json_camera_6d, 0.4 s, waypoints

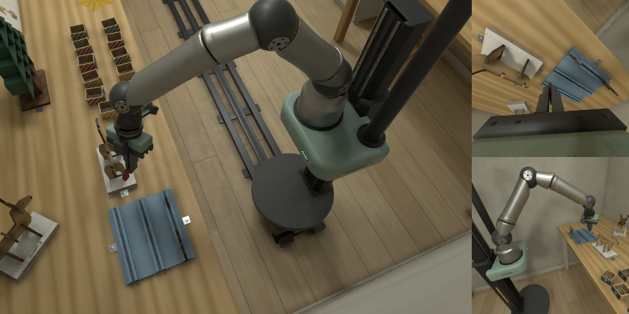R -287 22 937, -17 70 69, 89 41 -20, 5. Base. Camera 1816, 3 -48 -87
{"arm": {"position": [-0.287, 0.022, 0.937], "rotation": [0.425, -0.581, 0.694, 0.889, 0.410, -0.202], "gripper": 0.005}, "base": [0.000, 0.000, 0.000]}

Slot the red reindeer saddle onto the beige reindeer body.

{"arm": {"position": [-0.346, -0.036, 0.952], "rotation": [0.751, -0.339, 0.567, 0.601, 0.708, -0.372], "gripper": 0.000}, "base": [0.000, 0.000, 0.000]}
